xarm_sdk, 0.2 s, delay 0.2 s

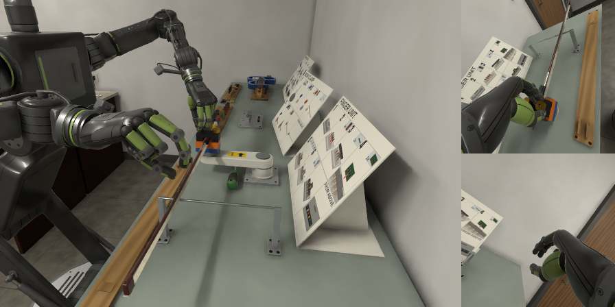R 539 -363 270, 72 -8 -69, 68 -9 72, 20, tips 15 29 124, 23 64 125, 7 65 125, -10 40 66, -22 39 59. L 461 101 170, 0 0 -100, -67 74 0, 16, tips 15 -32 124, 24 -62 125, 5 -64 125, -10 -43 56, -22 -42 51. Base. Camera 673 -737 470, -12 90 -42, 99 14 1
right.set_servo_cartesian([539.3, -363.3, 269.6, 133.6, -0.4, 83.2])
right.set_gripper_position(178)
right.move_thumb(14.9, 29.2, 123.8)
right.move_index(23.4, 63.9, 125.1)
right.move_middle(6.7, 64.8, 124.9)
right.move_ring(-9.7, 40.3, 65.9)
right.move_little(-21.7, 39.4, 59.3)
left.set_servo_cartesian([460.8, 100.5, 170.0, 179.8, 0.1, -137.8])
left.set_gripper_position(138)
left.move_thumb(14.9, -32.4, 123.8)
left.move_index(24.0, -62.3, 124.7)
left.move_middle(5.4, -63.5, 125.1)
left.move_ring(-10.4, -43.4, 55.6)
left.move_little(-21.9, -41.7, 50.9)
base.move(0.0, 0.0, 0.0)

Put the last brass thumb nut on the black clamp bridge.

right.set_servo_cartesian([539.3, -362.8, 270.0, 133.6, -0.3, 83.2])
right.move_thumb(15.1, 29.2, 123.7)
right.move_index(23.4, 63.2, 125.1)
right.move_ring(-9.7, 40.4, 66.0)
right.move_little(-21.6, 39.4, 59.3)
left.set_servo_cartesian([462.2, 101.4, 169.1, 179.9, 0.0, -168.6])
left.set_gripper_position(5)
left.move_thumb(14.5, -46.6, 119.1)
left.move_index(22.9, -57.1, 123.1)
left.move_middle(5.6, -54.8, 121.3)
left.move_ring(-10.2, -42.9, 55.8)
left.move_little(-21.1, -40.9, 51.5)
base.move(0.1, -0.1, 0.0)
